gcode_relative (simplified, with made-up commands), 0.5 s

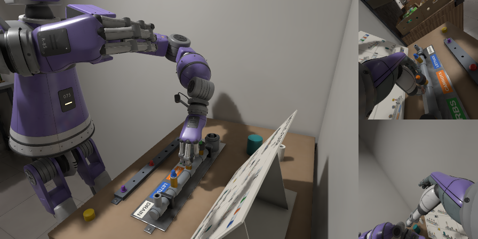R 415 -106 1316, 4 97 -24, 95 4 31, 96, tips 15 -12 123, 21 106 124, 4 106 125, -13 107 122. L 421 120 938, 0 2 -100, -19 98 2, 42, tips 15 -18 124, 24 -75 126, 7 -75 125, -10 -41 65. Base. Camera 712 -427 1356, -46 78 -42, 87 49 -4

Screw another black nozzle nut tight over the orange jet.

T2 G91 G1 X-1.9 Y-0.8 Z-0.4 A-0.4 B-0.2 C37.7 S42.3
